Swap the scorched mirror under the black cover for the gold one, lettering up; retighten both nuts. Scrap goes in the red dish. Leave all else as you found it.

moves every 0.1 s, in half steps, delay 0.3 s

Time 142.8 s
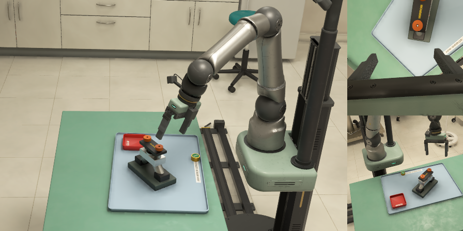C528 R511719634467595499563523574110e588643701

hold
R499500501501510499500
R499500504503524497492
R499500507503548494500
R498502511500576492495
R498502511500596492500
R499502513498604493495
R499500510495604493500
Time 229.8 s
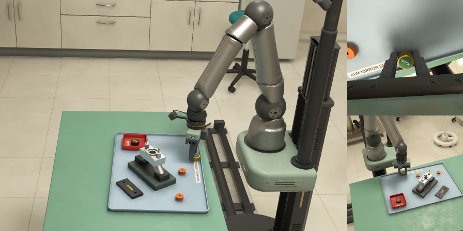C528 R534770683500600500521500598031e582642715

R487432491500508500500
R469410480501516499500
R446400461500528500500
R426402445500540500500
R414404437500546500500
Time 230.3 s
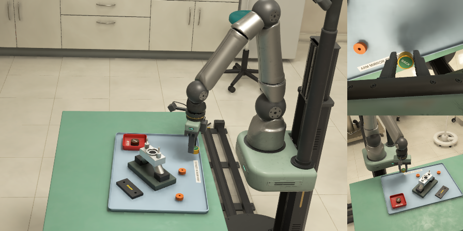C528 R531756681500600500528500596031e591640717

R408412434500548500500
R408442434500548500500
R412474436500548500500
R429508448499538501500
R449528461499528501500
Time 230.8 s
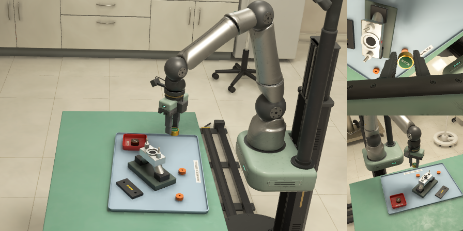C528 R508732664500600500565500576031e578644712

R471534479499516501500
R490530493
R500516500
R500506500
hold
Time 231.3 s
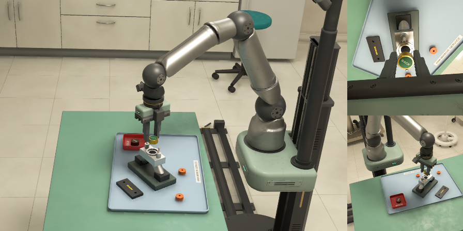C528 R496738656500600500580500560031e565650706

hold
R500502500
R500508500
R500518500
R500524500
R500526500
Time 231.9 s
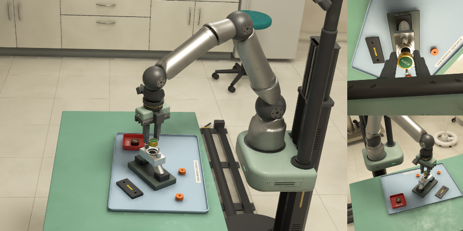C528 R496740656500600500580500560031e564650706

R500524500
R500520500
R501512501
R500504500
hold
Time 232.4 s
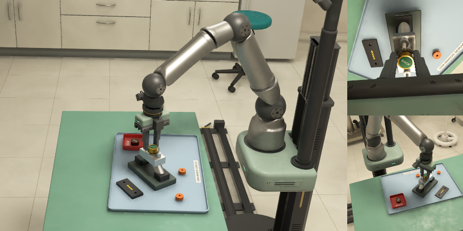C528 R496746656500600500580500560031e562651705

hold
hold
R500502500500500500513
hold
hold
hold
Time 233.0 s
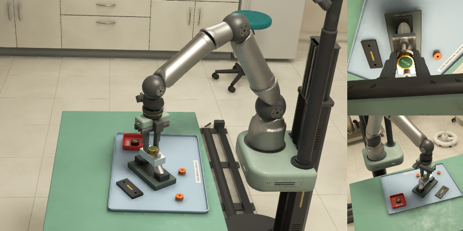C528 R496747656500600500580500560044e562652705

R500490500
R500472500
R500446500
R499424499503500500500
R491416486512500508506
R477426468525500520500
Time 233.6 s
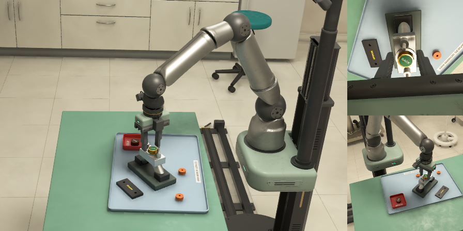C528 R496743656500600500580500560044e564650706

R464466450541500529512
R454518438554500539500
R449556428560500544507
R450572427558500546500
R459580441547500538500
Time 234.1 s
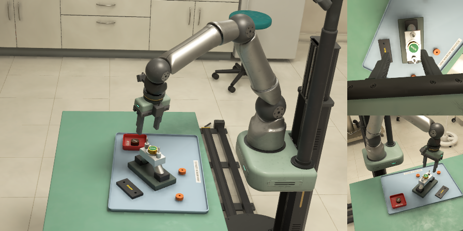C528 R490727648483596523580500560057e563655692

R473584459534500526500
R484586479519500515500
R494586492507498507500
R500572500
R500550500
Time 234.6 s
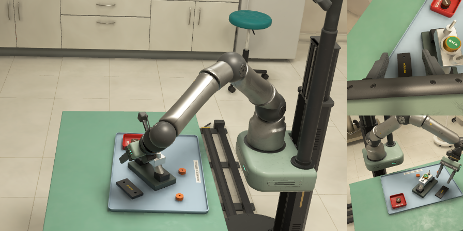C528 R479747633457568559581500559064e556678665

R500528500
R500510500
R500502500
hold
hold
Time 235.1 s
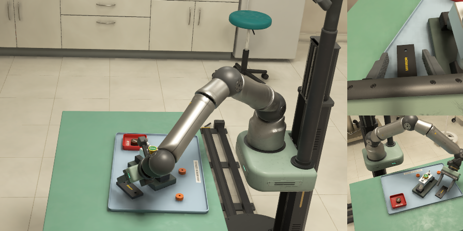C528 R479761632455566560580500560064e555683662

R500506500
R500516500
R500530500
R500536500
R500532500
R500520500500500500460
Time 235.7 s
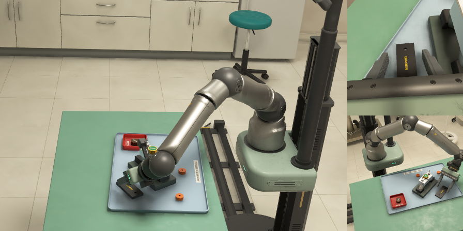C528 R479764632455567560580500560064e554685661

R501510499500500500460
R500504500500500500460
R500502500500500500490
R500500500500500500490
R500484500500500500490
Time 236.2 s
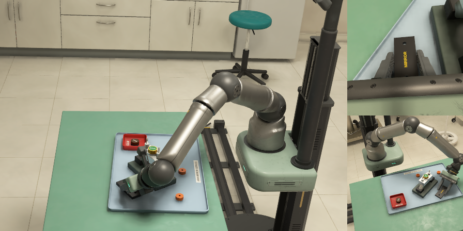C528 R479770632455566560580500560043e553687660

R500462500
R500434500
R501412501
R509404511
R518402525
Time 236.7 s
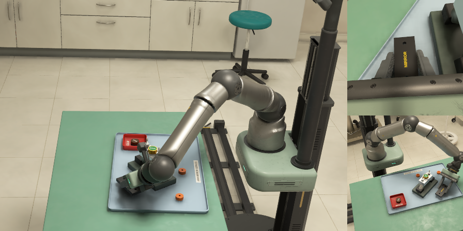C528 R479762632455567560580500560043e555683662

R534404545
R551410566
R558436575
R557466574
R543496556
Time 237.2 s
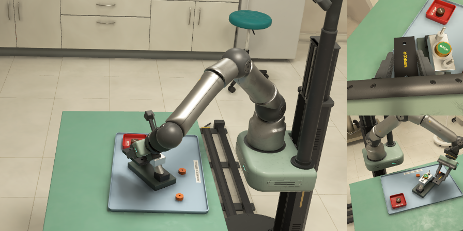C528 R486736642455567559580500560043e564664674

R528512537
R512512517
R503504506
R500502500
hold
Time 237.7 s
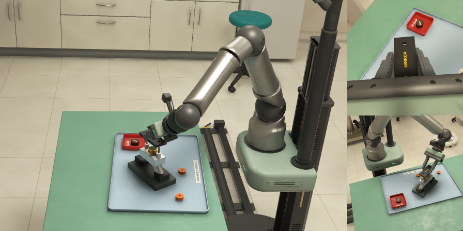C528 R496733655455566560580500560043e572654684

hold
R500502500
R500506500
R500514500
R500520500
R500522500
